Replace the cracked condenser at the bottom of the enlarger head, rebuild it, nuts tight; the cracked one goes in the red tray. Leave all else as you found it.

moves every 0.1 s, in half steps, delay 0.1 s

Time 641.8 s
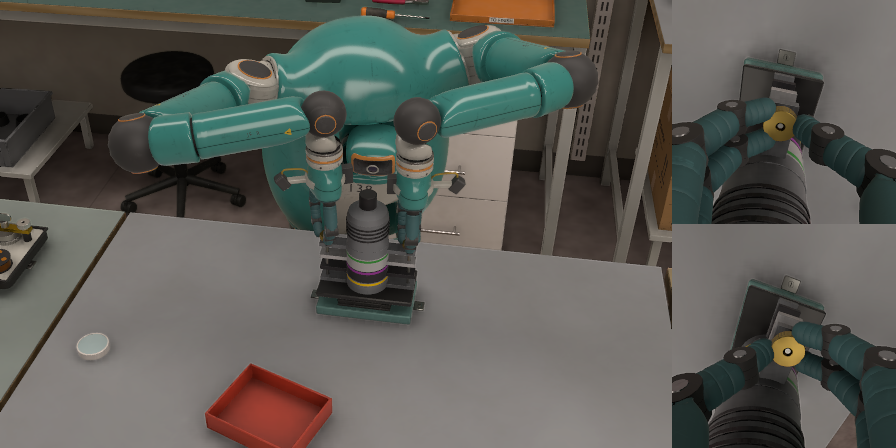C536 R494724553500600500479500598011t500486644i512514646m488514646e421677552 L529724548500600500497500400010t500514644i512487646m488487645e596667583

R498498504500528500500t500498500i500502500m500502500 L498498504500512500500t500502500i500498500m500498500
R500500502500552500500t500498500i500504500m500503500 L498498504500520500500t500502499i500496500m500496500
R508500499500554500500t500497500i500505500m500504500e506488499 L490498503500520500500t500502499i500496500m500495500
R514500495500542500500t500495500i500507500m500506500 L487500507500516500500t500504500i500494501m500493501e490494499
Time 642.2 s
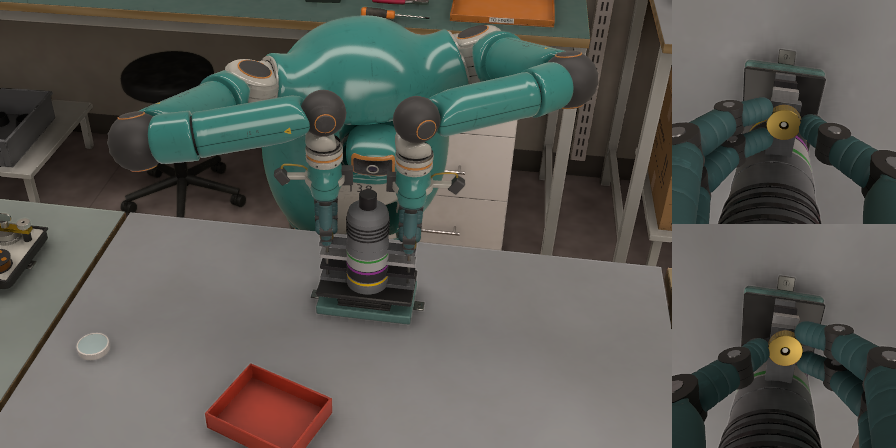C536 R494724553500600500504500600018t500482645i512516646m488517646e421677552 L528724549500600500487500401018t500519645i512484646m488484646e596667583

R496500480500524500500t500494500i500507500 L504500520500510500500t500505501i500495501
R473500473t500496500i500504500 L527500527t500505501i500496501m500496501
R462502500 L540502500
R463500532t500500501 L539504470
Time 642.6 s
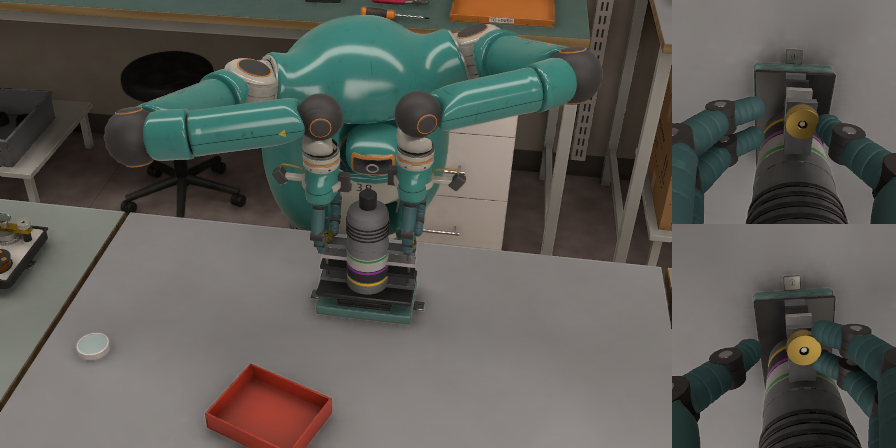C536 R492724550500600501519499598034t500476645i512526647m488529647e419675553 L530724552500600499481499402036t500531646i512478647m488478646e598666584

R494502543i500498500m500492499 L501502456t500494499i500499500m500499500
R532500535m500497500 L462498464
R546500501 L454500499
R539500466 L465500532m500506499
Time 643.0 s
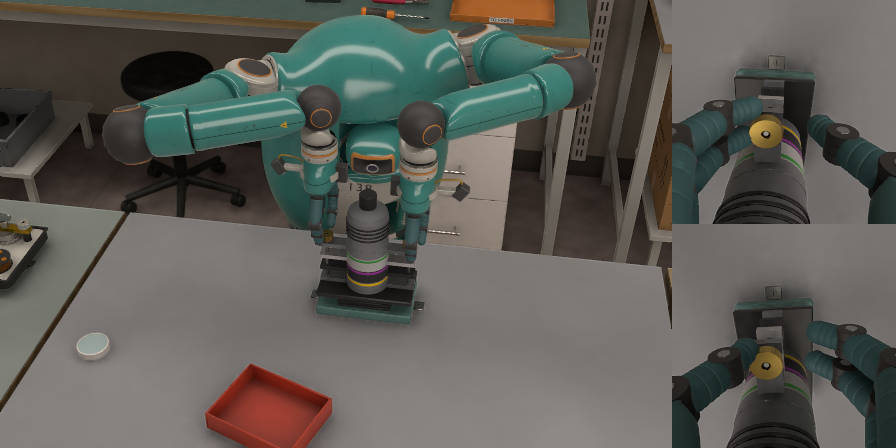C536 R493724557499600500519500598035t500471647i512523646m488522646e419675554 L529724545500600501481501402033t500524645i512477647m488472648e596668583

R506500457t500506498 L497500545
R466500465t500502499 L532498537
R452500499 L544500501
R459500532i500495499 L541502468
